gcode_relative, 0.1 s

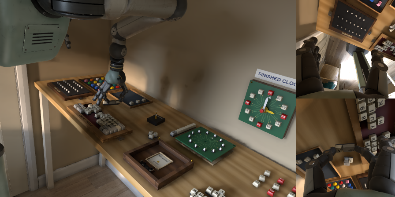R 469 -55 886, -2 1 -100, -83 56 2, 43, tips 0 -32 144, 23 81 144, 0 29 146, -23 86 142. L 476 321 1082, 0 0 -100, 0 -100 0, 126, tips 0 76 145, 23 -74 147, 0 -74 147, -23 -74 147. Base. Camera -318 -627 1317, 82 41 -39, 49 -86 12

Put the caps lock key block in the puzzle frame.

T1 G91 G1 X-6.1 Y9.8 Z0.3 A0.2 B0.0 C-6.2 S28.4
